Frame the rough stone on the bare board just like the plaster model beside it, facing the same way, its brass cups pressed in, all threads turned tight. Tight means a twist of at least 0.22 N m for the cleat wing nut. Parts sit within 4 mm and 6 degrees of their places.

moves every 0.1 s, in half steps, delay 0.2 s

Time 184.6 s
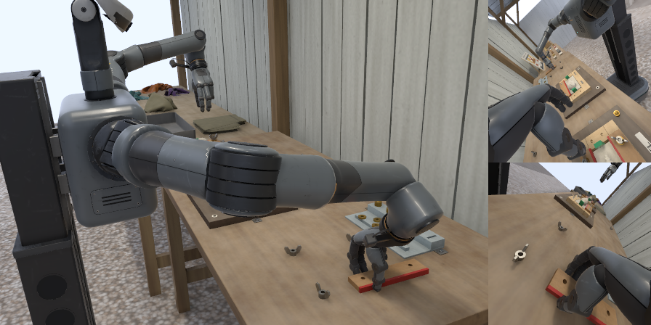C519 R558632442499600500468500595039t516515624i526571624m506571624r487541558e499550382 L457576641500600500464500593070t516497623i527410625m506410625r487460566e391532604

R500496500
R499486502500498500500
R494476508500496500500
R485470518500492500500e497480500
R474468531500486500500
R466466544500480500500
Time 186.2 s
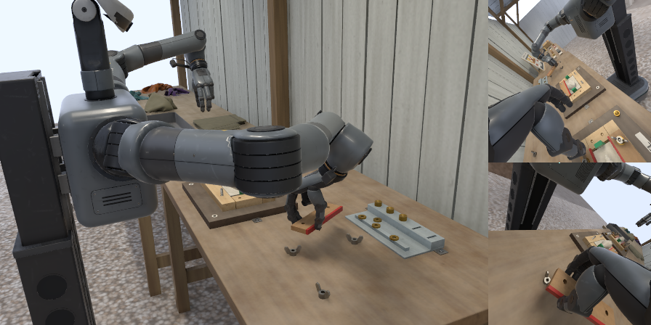C519 R527615481500600499419501559039t516515624i526571624m506571625r486542557e510549396 L457576641500600500464500593070t516497623i527410625m506410625r487460566e391532604

R435478581500464500500e537506575
R435478581502464501500e535508583
R435478581502464501500e529504590
R435480581502464501500
R435484581500464500500
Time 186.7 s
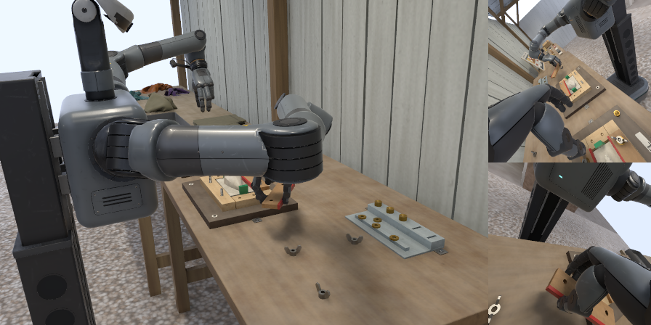C519 R509609503500600500404500527039t516515624i526571624m506571625r486542557e520550418 L457576641500600500464500593070t516497623i527410625m506410625r487460566e391532604

R435488581501462498500
R435492581503462500500e502502613
R436496580502464501500
R438500578500466500500t506540487
R442506569501470498500
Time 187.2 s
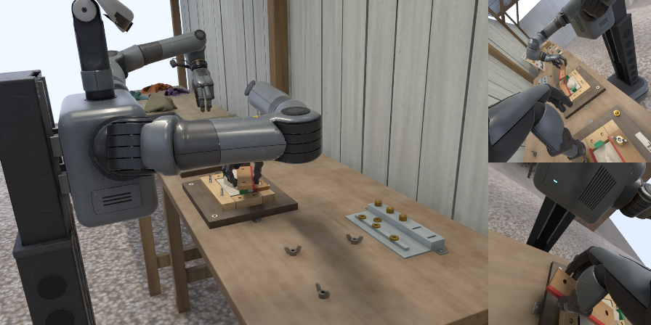C519 R491605526500600500400500492039t516515624i526571624m506571625r486542557e521552448 L457576641500600500464500593070t516497623i527410625m506410625r487460566e391532604

R453512557503474500500
R464516543502480501500e474504562
R476518529502488501500
R486518517501492498500
R495516506
